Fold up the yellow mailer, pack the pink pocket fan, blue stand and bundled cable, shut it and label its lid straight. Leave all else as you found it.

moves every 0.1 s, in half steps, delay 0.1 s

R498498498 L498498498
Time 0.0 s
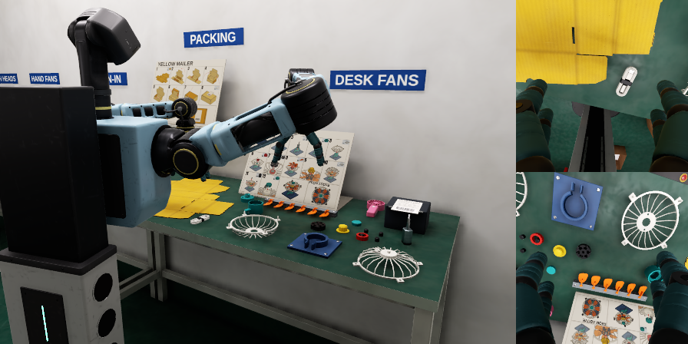C514 R531556515500600500404500528112t519434631i519566631m481566631r481434631e526513439 L442578551500600500596500472112t519566631i519434631m481434631r481566631e366532555

R498494498 L498494498
R496482498e500484502 L498484498e502484500
R496466498e500466502 L496466499e500468500
R496448498e500450502 L496448499e500452500
R496432498e498438504 L496432499e502442500
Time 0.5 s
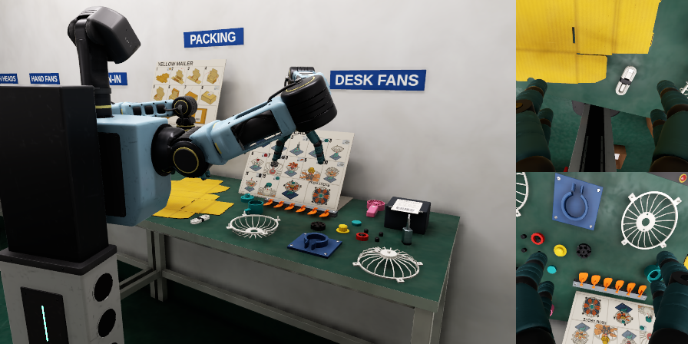C514 R531553515500600500404500528112t519434631i519566631m481566631r481434631e526509439 L442575551499600500596500472112t519566631i519434631m481434631r481566631e366528555

R496432498e498438504 L498434498e502440498
R498438500e499442504 L498440498e502444498
R498446500e500446502 L498446498e502446500
R498448500e502446502 L498448500e502448500
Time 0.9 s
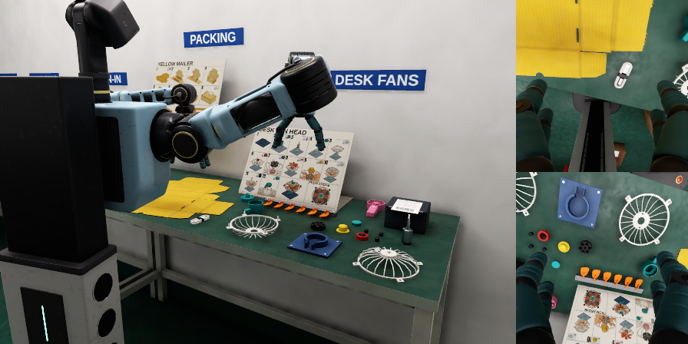C514 R531543515500600500404500528112t519434631i519566631m481566631r481434631e526500440 L442565551500600500596500472112t519566631i519434631m481434631r481566631e366519555

R498442498e500442502 L496442499e502444500
R496442498e500444500 L496444498e500444500
R496442498e500444502 L496442498e500446500
R496448498e502448502 L498448498e502448500
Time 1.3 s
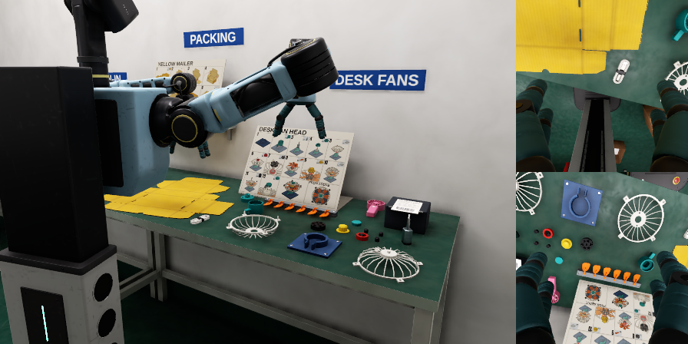C514 R531535515500600500404500528112t519434631i519566631m481566631r481434631e526491440 L442557551500600500596500472112t519566631i519434631m481434631r481566631e366510555

R498458498e504452501 L498458500e502454500
hold
hold
hold
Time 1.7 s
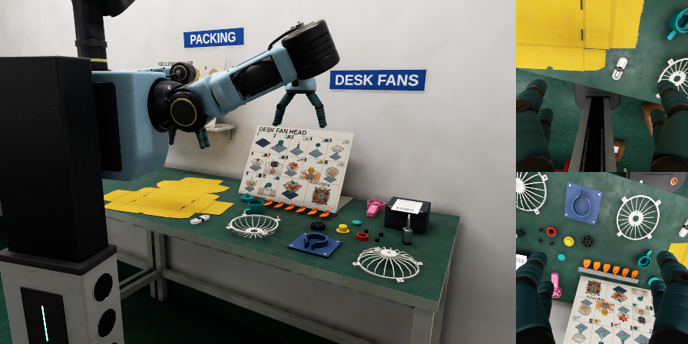C514 R531529515500600500404500528112t519434631i519566631m481566631r481434631e526485439 L442551551499600500596501472112t519566631i519434631m481434631r481566631e366504555

hold
hold
B502504499
B508514498
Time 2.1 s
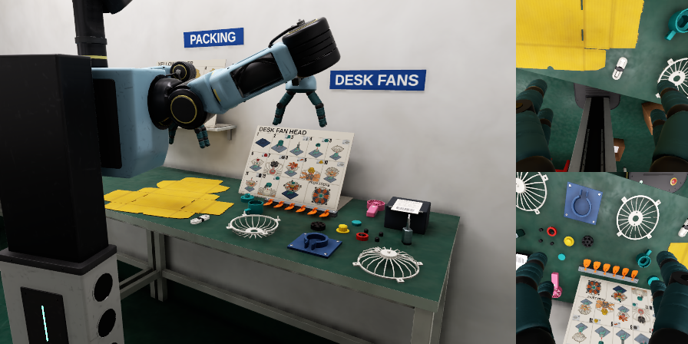C514 R531529515500600500404500528112t519434631i519566631m481566631r481434631e526485440 L442550551499600500596501472112t519566631i519434631m481434631r481566631e366504556

B517527495
R489496507 B525539493
B529548492
B531552492
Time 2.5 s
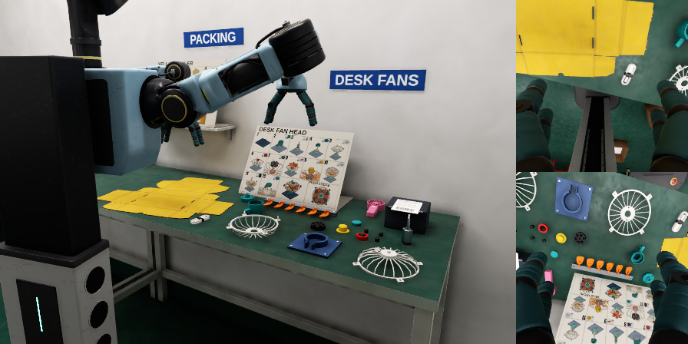C514 R520529525500600500405500530112t519434631i519566631m481566631r481434631e514485450 L432550563499600500595501470112t519566631i519434631m481434631r481566631e356505569

B531551492
B528545492
B522536494
B514523496
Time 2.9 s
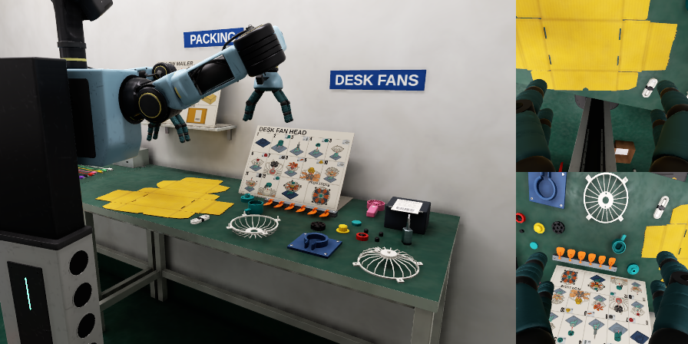C514 R506529540500600500405500532112t519434631i519566631m481566631r481434631e500485464 L419551579500600500595500468112t519566631i519434631m481434631r481566631e344504586

B506510498
hold
hold
hold
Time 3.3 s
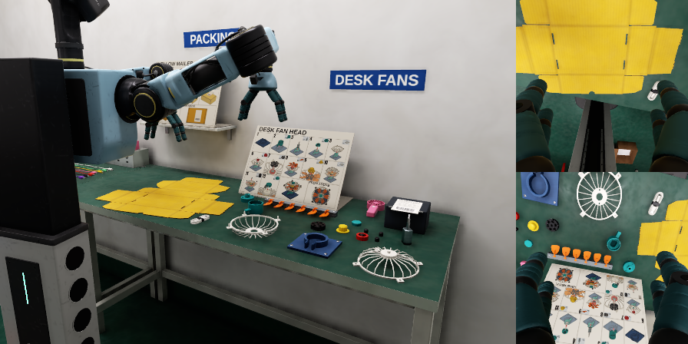C514 R505529541500600500405500532112t519434631i519566631m481566631r481434631e498486465 L418550580500600500595501468112t519566631i519434631m481434631r481566631e343504589

hold
hold
hold
hold
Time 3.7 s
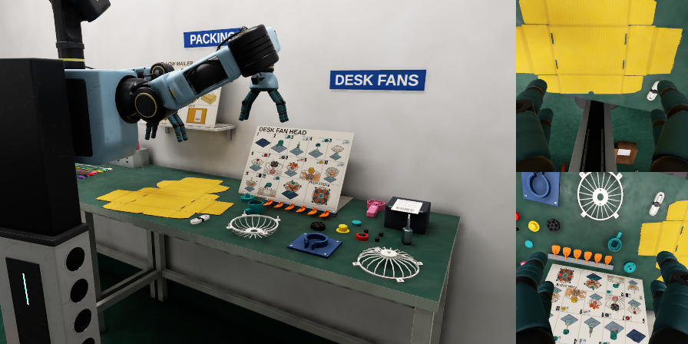C514 R505529542500600500405500532112t519434631i519566631m481566631r481434631e498485466 L418551581500600500595500468112t519566631i519434631m481434631r481566631e342504589

hold
hold
hold
hold
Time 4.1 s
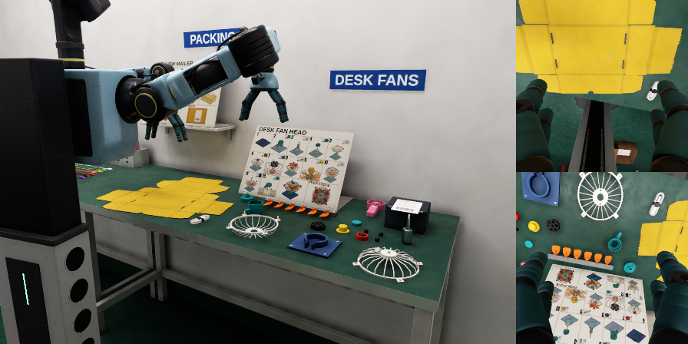C514 R506529541500600500405500532112t519434631i519566631m481566631r481434631e498485466 L418550581499600500595501468112t519566631i519434631m481434631r481566631e343504589

hold
hold
hold
hold
hold
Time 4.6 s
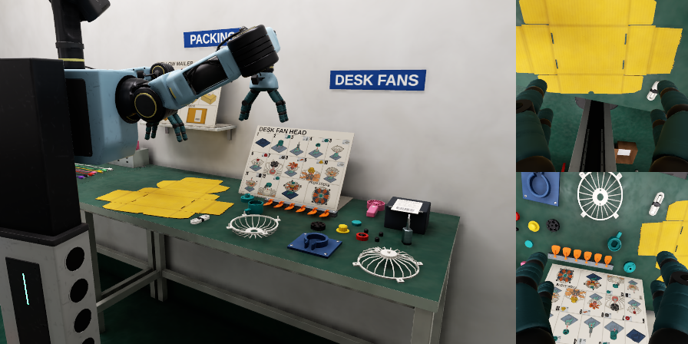C514 R505529541500600500405500532112t519434631i519566631m481566631r481434631e498485466 L418550581499600500595501468112t519566631i519434631m481434631r481566631e343504589

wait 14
L499502492496500498500
L507506479487502494500e502506500
L515510460474504486500e494514503
L526512437456506478500e489520505
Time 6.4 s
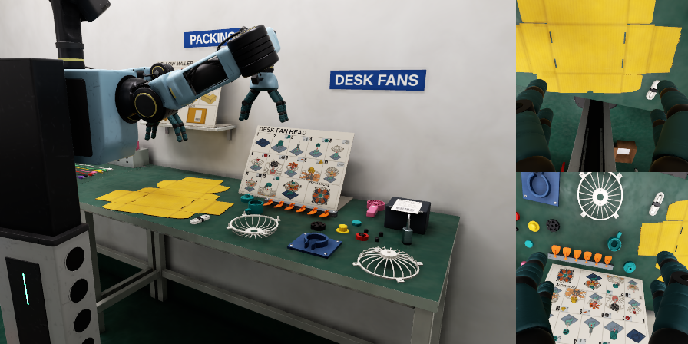C514 R505529541500600500405500532112t519434631i519566631m481566631r481434631e498485466 L419551579501600497595498467112t519566631i519434631m481434631r481566631e342505589

L537510414439504470500e485528506
L548498393425500460500e481536508
L562478383409492452500e479546509
L573450386396480444500e469552508
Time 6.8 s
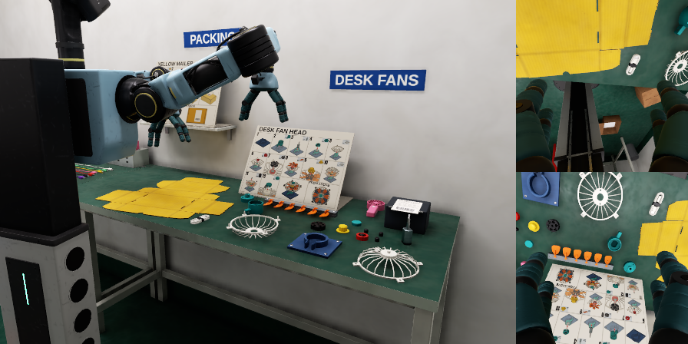C514 R505529541500600500405500532112t519434631i519566631m481566631r481434631e498485466 L426552565516593466591473470112t519566631i519434631m481434631r481566631e340510590

L585420406385464439500e467562506
L594394446377446438500e459564505
L601378501373424441500e458574501
L598382565369404453500e454572498
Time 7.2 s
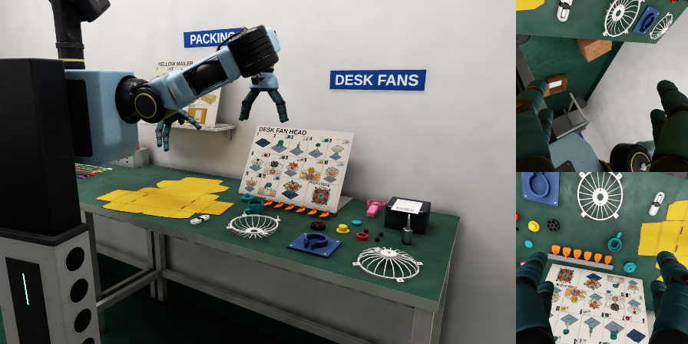C514 R505529541500600500405500532112t519434631i519566631m481566631r481434631e498485466 L440539550550549429578439513112t519566631i519434631m481434631r481566631e335518590

L591400619364388472500e456572494
L575434649361384496500e463568491
L555480650358388522500e469560490
L529536631359398548500e475554489
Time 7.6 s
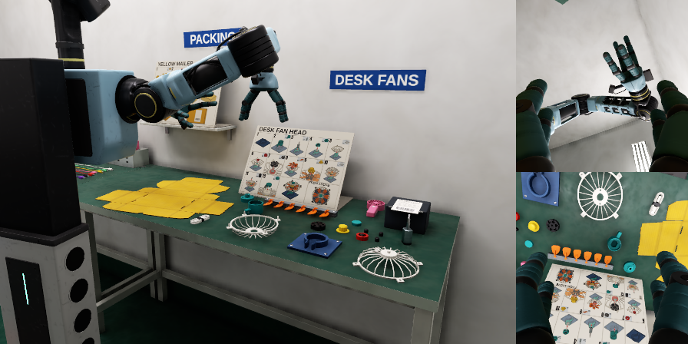C514 R505529541500600500405500532112t519434631i519566631m481566631r481434631e498485466 L456522567589493456540467585112t519566631i519434631m481434631r481566631e329528590

L502598595361412573500e479550487
L471650565373424590500e481544488
L439678553392430603500e483534490
L406688556415436610500e485518494
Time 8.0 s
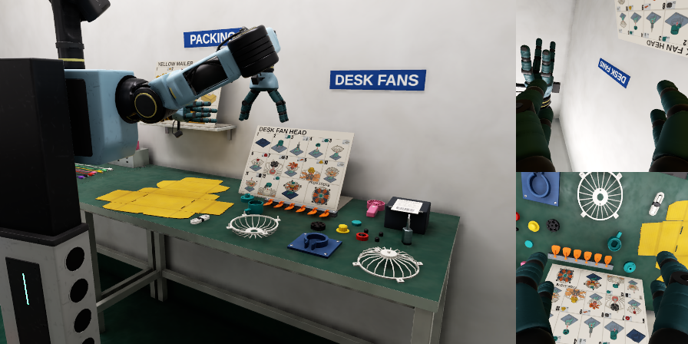C514 R505529541500600500405500532112t519434631i519566631m481566631r481434631e498485466 L457536584599514503491541591112t519566631i519434631m481434631r481566631e326535588

L376676567435440613500e486506498
L352654568449444610500e486494502
L337626560458450605500e488492502
L331598541463458598500e490492503
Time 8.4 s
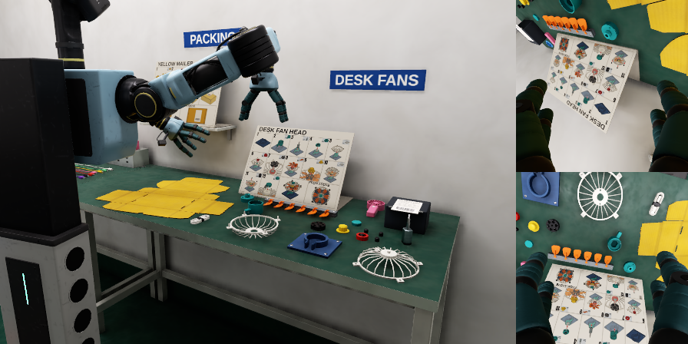C514 R505529541500600500405500532112t519434631i519566631m481566631r481434631e498485466 L438565595571568517438549561112t519566631i519434631m481434631r481566631e323535587

L333572525466466590500e492490503
L345548510469472583500e496494501
L361528500473478571500e498494502
L382514495476484561500e500494502
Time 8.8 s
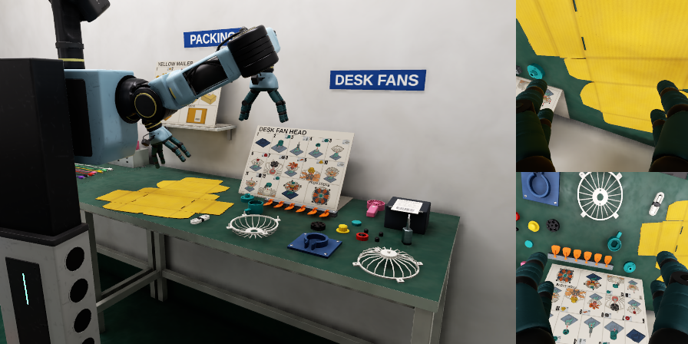C514 R505529541500600500405500532112t519434631i519566631m481566631r481434631e498485466 L413577598529595510411523540112t519566631i519434631m481434631r481566631e321535587

L404504494482488548500e500496502
L428500495487492537500
L454498496491494523500
hold
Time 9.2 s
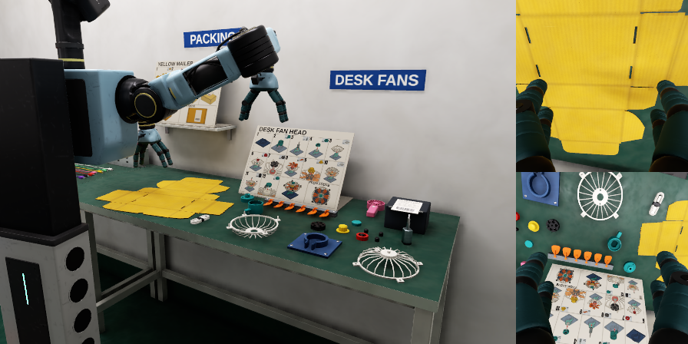C514 R505529541500600500405500532112t519434631i519566631m481566631r481434631e498486466 L398578597504600502406503533112t519566631i519434631m481434631r481566631e320534588

L488498498
L494498499500500502500
hold
hold
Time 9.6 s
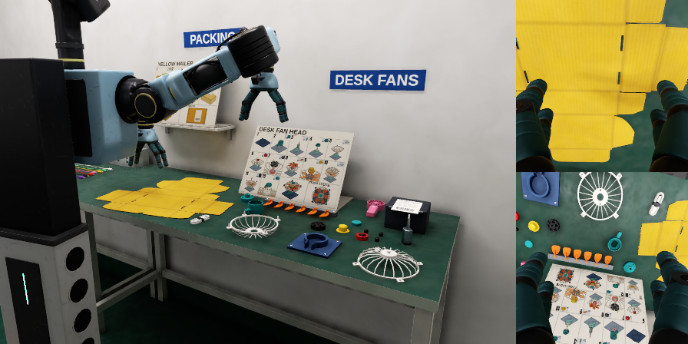C514 R505529541500600500405500532112t519434631i519566631m481566631r481434631e498486466 L396578597500600500405500532112t519566631i519434631m481434631r481566631e320534588

hold
hold
hold
L496498498
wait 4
R490504501501498504500
R477514509506490513500e504504502
R453528522513482526500e506512501
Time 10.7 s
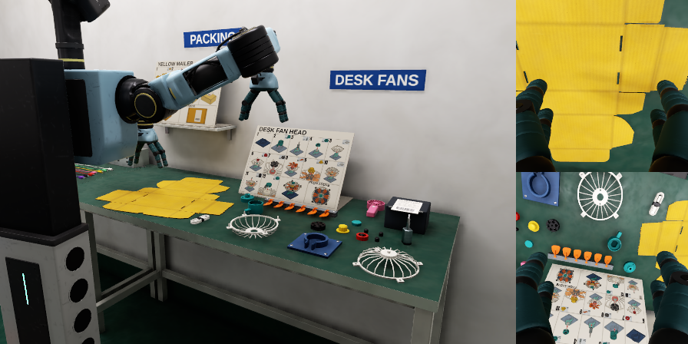C514 R505529541499600500405499532112t519434631i519566631m481566631r481434631e498486466 L395578597500600500405500532112t519566631i519434631m481434631r481566631e320534588

R425542535521472541500e510520501
R393550549531466556500e514534502
R361548559543462572500e518546502
R336536569557462588500e520556503
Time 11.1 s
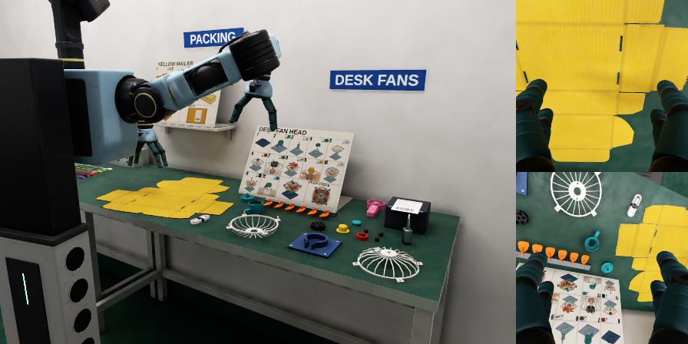C514 R493536547477597509404475516112t519434631i519566631m481566631r481434631e500490466 L395578597500600500405500532112t519566631i519434631m481434631r481566631e320534588

R320514580568470600500e522568503
R317486589577484609500e522576503
R330462597580506613500e521590511
R357448605574530614500e519596511
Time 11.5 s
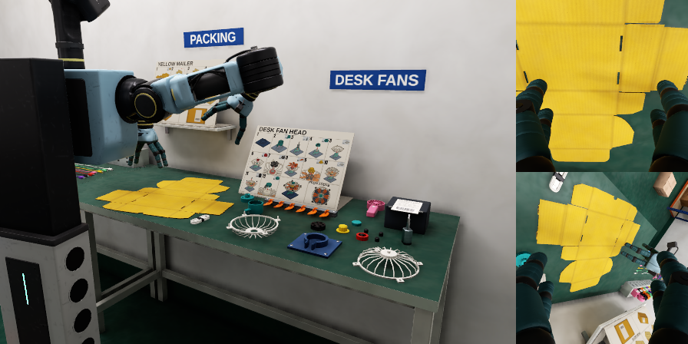C514 R464538560430565530430430486112t519434631i519566631m481566631r481434631e503500467 L395578597500600500405500532112t519566631i519434631m481434631r481566631e320534588

R397454610559556608500e514598516
R435484615534576597500
R471530615504590575500
R496574608478594546500e500596532
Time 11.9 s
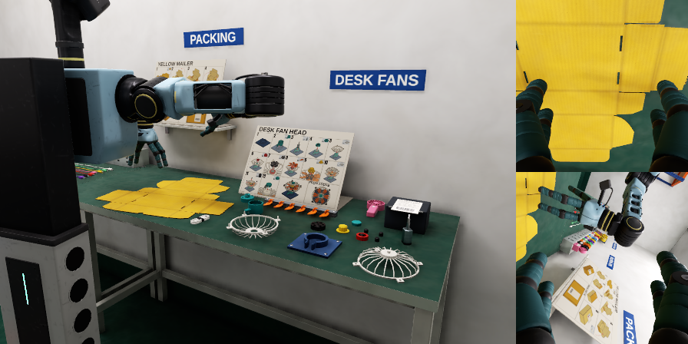C514 R448530578422506562472408473112t519434631i519566631m481566631r481434631e505516470 L395578597500600500405500532112t519566631i519434631m481434631r481566631e320534588

R512604594458586515500
R513620572441570488500e496570548
R504628545429552471500e494562560
R486630512423532460500e496550564
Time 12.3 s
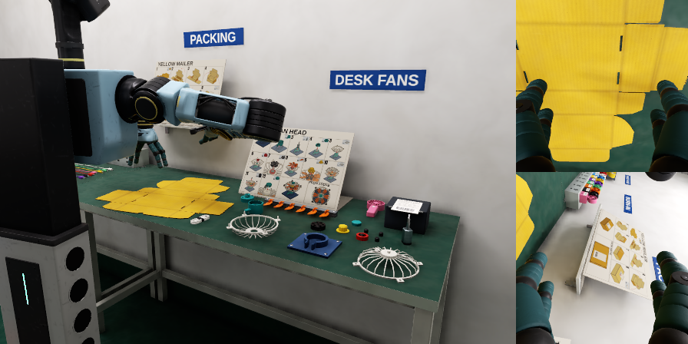C514 R450545593456514589476403503112t519434631i519566631m481566631r481434631e504528476 L395578597500600500405500532112t519566631i519434631m481434631r481566631e320534588

R467628478416512451500e495542570
R453620445414492449500
R444606416412476446500
R447590394414462445500
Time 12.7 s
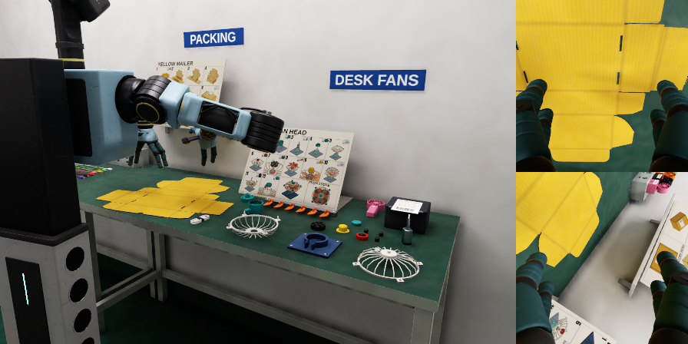C514 R447566591472559576455422544112t519434631i519566631m481566631r481434631e503534486 L395578597500600500405500532112t519566631i519434631m481434631r481566631e320534588

R453568381420452445500
R463548378426446448500
R477530382432446453500e489498571
R490516392439448456500
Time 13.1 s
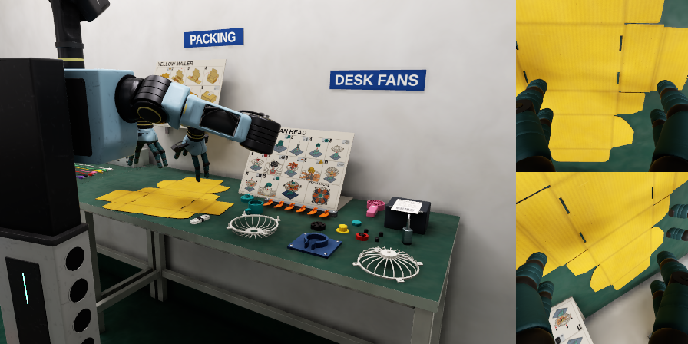C514 R440578572480590538425461554112t519434631i519566631m481566631r481434631e502536496 L395578597500600500405500532112t519566631i519434631m481434631r481566631e320534588

R500504405449452461500
R506496420458458468500
R508492439467466476500
R507492459476476483500
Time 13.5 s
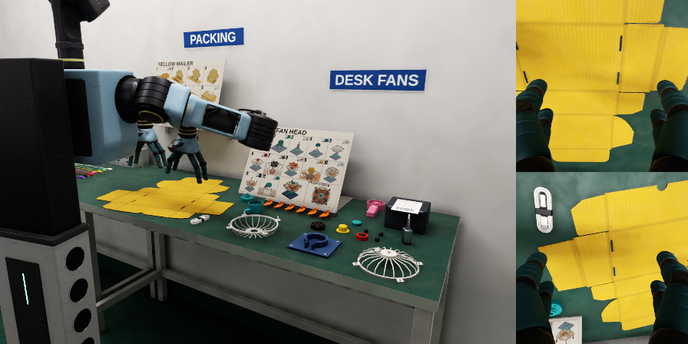C514 R440579557494599509408491539112t519434631i519566631m481566631r481434631e500535503 L395578597500600500405500532112t519566631i519434631m481434631r481566631e320534588

R505496476
R502498488493494495500
hold
hold
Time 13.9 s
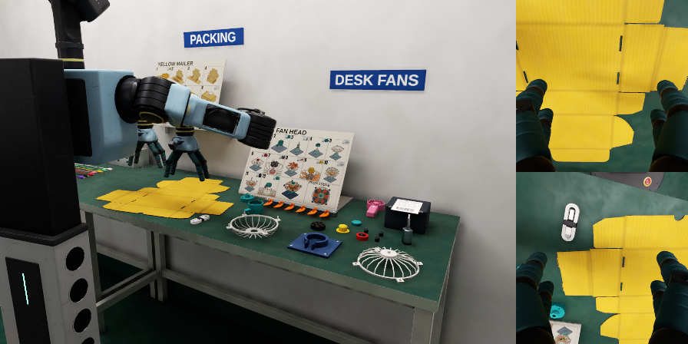C514 R441578553500600500405499532112t519434631i519566631m481566631r481434631e500534505 L395578597500600500405500532112t519566631i519434631m481434631r481566631e320534588

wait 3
R498498498
hold
hold
R498502498t500501500i500499500m500499500r500501500
R496522498501500504500t500512500i500488500m500488500r500512500
R494544497505500511500
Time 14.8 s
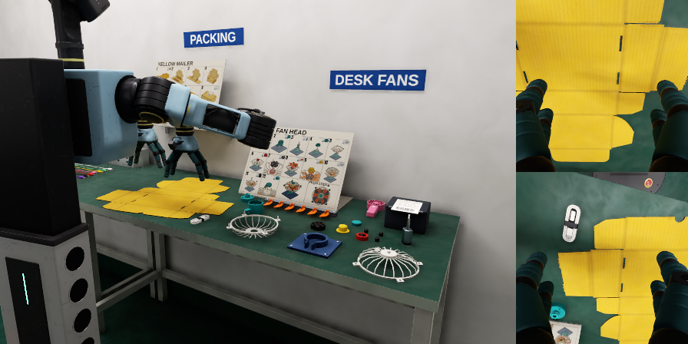C514 R441578553500600500405500532112t519435631i519565631m481565631r481435631e500535505 L395578597500600500405500532112t519566631i519434631m481434631r481566631e320534588

R494560497506500515500t500511500i500489500m500489500r500511500
R494562497506500517500t500511499i500490499m500490499r500510499
R496546498t500511498i500489500m500489500r500511500
Rt500511494i500489496m500489496r500511496
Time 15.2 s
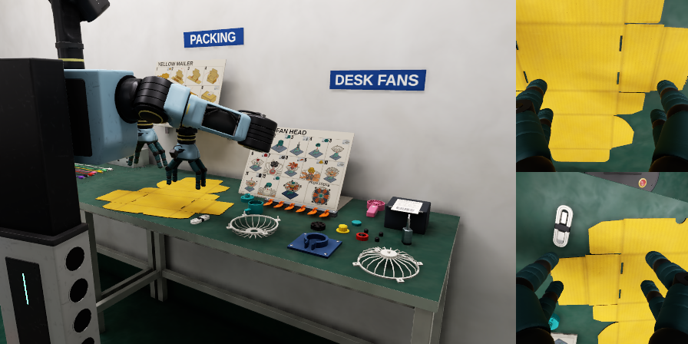C514 R440587552492600502405492532085t519450631i519551631m481551631r481449631e501537499 L395578597500600500405500532112t519566631i519434631m481434631r481566631e320534588

Rt500515486i500488489m500488489r500512489
Rt500515484i500485484m500485484r500515484
Rt500507496i500492497m500492497r500509497
Rt500504499i500487496m500487496r500513496
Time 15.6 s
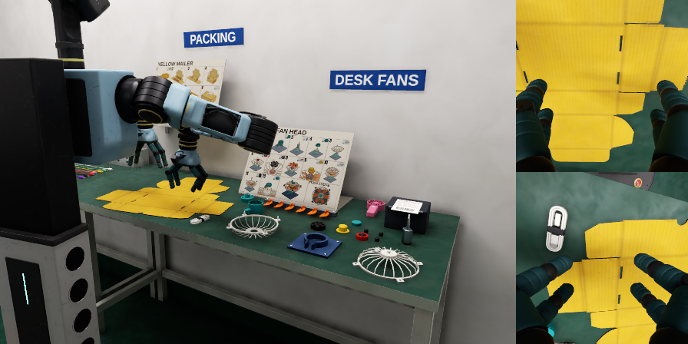C514 R440589552491600503406490532051t519468617i519536621m481536621r481464621e501537498 L395578597500600500405500532112t519566631i519434631m481434631r481566631e320534588

Rt500502496i500496494m500496494r500504494
Ri500499494m500499494r500501494
Ri500501494m500501494r500498494
Rt500502499i500499499m500499499r500501499
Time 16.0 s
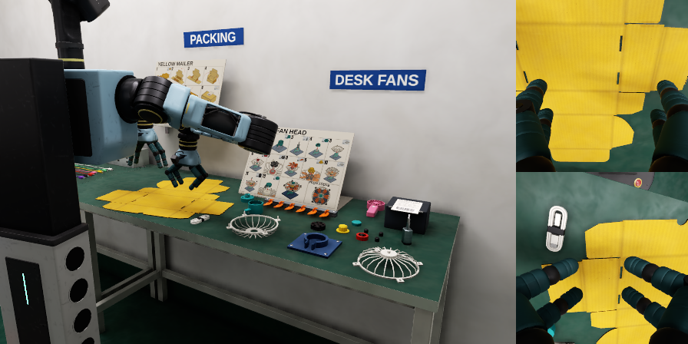C514 R440589552491600503406490532043t519471614i519530616m481530616r481470616e501537498 L395578597500600500405500532112t519566631i519434631m481434631r481566631e320534588

R496512498t500501500i500500499m500500499r500500499 L504514497t500488500i500512500m500512500r500488500
R497536496t500499500i500498498m500498498r500502498 L515538492
R495564493502502502500t500499500 L526568485t500489500i500511500m500511500r500489500
R493588493i500499498m500499498r500501498 L537592481t500498500i500501500m500501500r500499500
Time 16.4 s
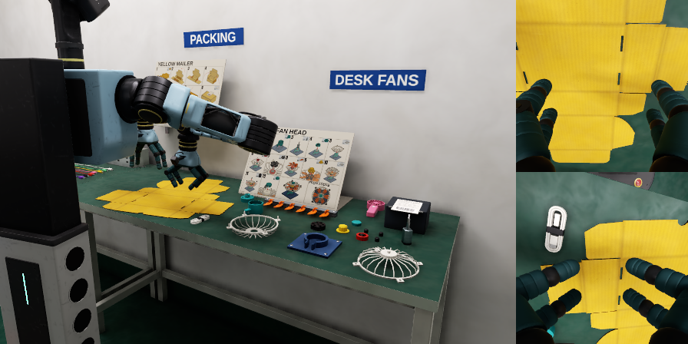C514 R440592552491600503406490532041t519472613i519529615m481529615r481471615e500538498 L397581597500600500405500532096t519556631i519444632m481444632r481557632e322536587

R493596493 L543606479t500493501i500511502m500511502r500489502
R493592495 L543610477t500496500i500504500m500504500r500496500
R494570497 L539600481i500503499m500503499r500497499
L528580484i500500498m500500498r500500498
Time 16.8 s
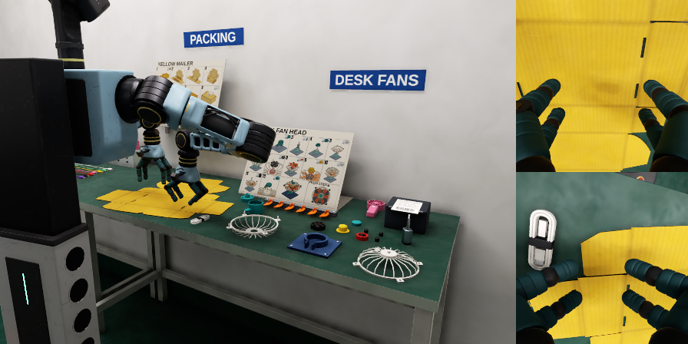C514 R439607552490599503406489532041t519471613i519529613m481529613r481471613e498543496 L403597594500600499405500532083t519550632i519450632m481450632r481550632e328543585

R496518498 L518562488t500493500i500510500m500510500r500490500
L509548491t500501500i500501500m500501500r500499500
L505540495t500501500i500499500m500499500r500501500
L502538498
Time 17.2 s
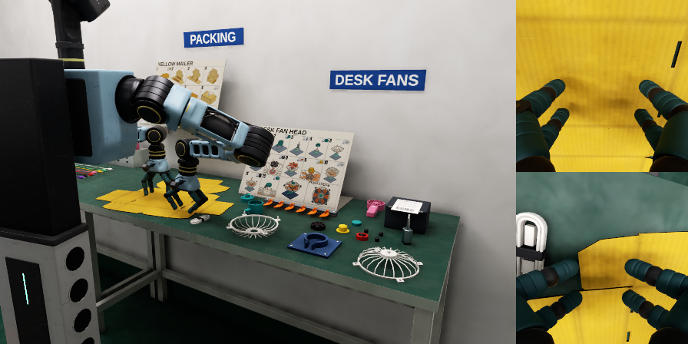C514 R439610551490599504406489532041t519471613i519529613m481529613r481471613e498544496 L406607592500600500405500532077t519547632i519454632m481454632r481546632e331546583

L500530498500502500500
L498520498
hold
R500500502 Lm500498500
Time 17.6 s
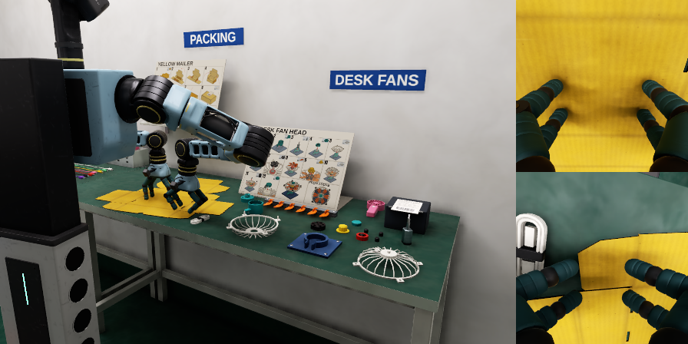C514 R439610551490599504406489532041t519471613i519529613m481529613r481471613e498544496 L407610592500600500405500532083t519550631i519451631m481452631r481550631e332547582

Li500498500
Lm500497500
Lr500501500
hold
Lm500496500
R500500502 Li500497500
R499500504
Lm500495500
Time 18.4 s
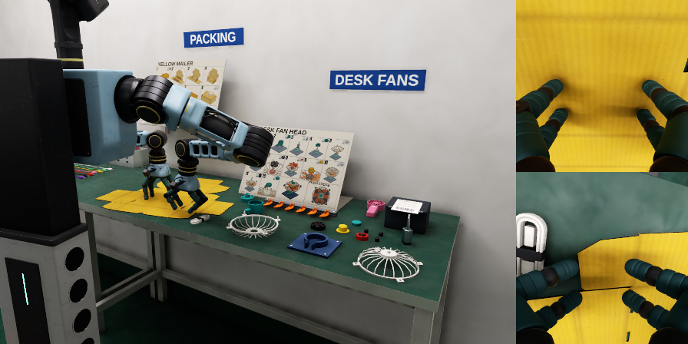C514 R439610551490599504406489532041t519471613i519529613m481529613r481471613e498544496 L407610592500600500405500532083t519550631i519451631m481451631r481550631e332547582

R500498502 Lt500500499
Li500497500
Lm500495500
Li500497500m500495500r500502500
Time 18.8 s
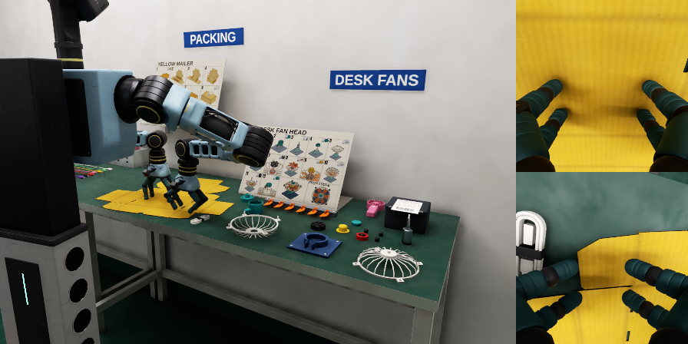C514 R439610552490599504406489532041t519471613i519529613m481529613r481471613e498544497 L407610592500600500405500532083t519550630i519451631m481451631r481549631e331547582

R500502500 Lt500500501
R498508500 L498518500i500496500
R498518500
R496524499498498500500
R496526499 Lr500502501
